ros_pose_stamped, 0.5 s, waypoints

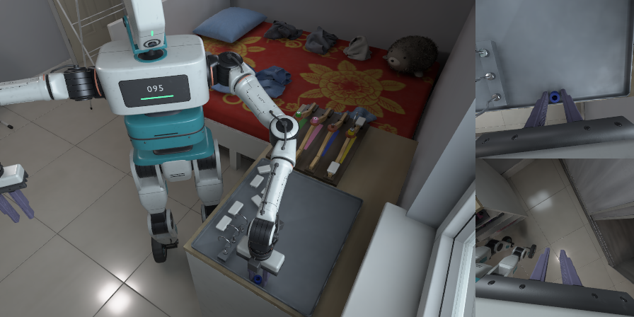R 399 -404 1028, 0 0 -100, 17 -99 0, 26. L 588 238 797, 0 0 -100, 65 76 0, 33. Base. Camera 1029 115 1772, -70 11 -70, 17 99 -2
right_pose: {position: {x: 0.3985, y: -0.4036, z: 1.0284}, orientation: {x: -0.996, y: -0.086, z: 0.001, w: 0.001}}
right_gripper: {position: 0.0261}
left_pose: {position: {x: 0.5876, y: 0.2385, z: 0.7973}, orientation: {x: 0.346, y: 0.938, z: -0.001, w: 0.003}}
left_gripper: {position: 0.0332}
base: {forward: 0.0000, left: 0.0000, turn_left: 0.000}

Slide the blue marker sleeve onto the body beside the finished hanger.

right_pose: {position: {x: 0.3987, y: -0.4033, z: 1.0286}, orientation: {x: -0.996, y: -0.086, z: 0.001, w: 0.001}}
left_pose: {position: {x: 0.5874, y: 0.2389, z: 0.7971}, orientation: {x: 0.346, y: 0.938, z: -0.001, w: 0.003}}
left_gripper: {position: 0.0002}
